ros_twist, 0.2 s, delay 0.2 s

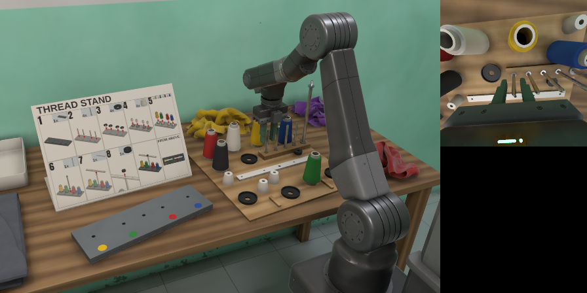R 606 -46 81, 0 0 -100, 9 -100 0, 28. Base. Camera -488 649 777, 78 -37 -50, -41 -91 3

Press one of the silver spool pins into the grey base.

twist: {linear: {x: -0.002, y: -0.001, z: -0.036}, angular: {x: 0.00, y: 0.00, z: 0.00}}
gripper: {position: 0.028}
cmd_vel: {linear: {x: 0.000, y: 0.000}, angular: {z: 0.00}}
